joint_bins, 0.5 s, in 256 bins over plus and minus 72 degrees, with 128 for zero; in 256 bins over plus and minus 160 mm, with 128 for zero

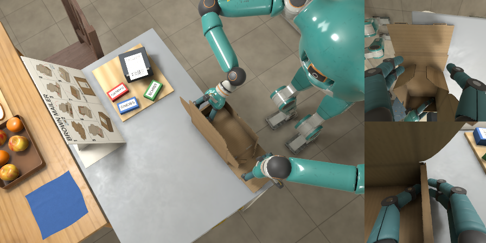R joints 104 64 -79 121 -150 77 -1, 620 -136 808, 79 0 -62, 4 -100 4, 10, tips 0 -16 145, 12 12 146, -12 10 146. L joints 135 71 -106 95 -60 64 45, 561 166 840, 1 -27 -96, 100 4 0, 88, tips 0 53 146, 12 -52 147, -12 -52 147. Torso joints 327. Base. Camera 850 293 2018, -13 -34 -93, -84 54 -8

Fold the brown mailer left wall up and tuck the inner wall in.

126 128 127 129 121 126 129 0 128 135 125 128 123 126 128 124 127 128 123 128 131 125 123 137 179 128 128 128 128 128 128 128 128 128 128 128 128 128
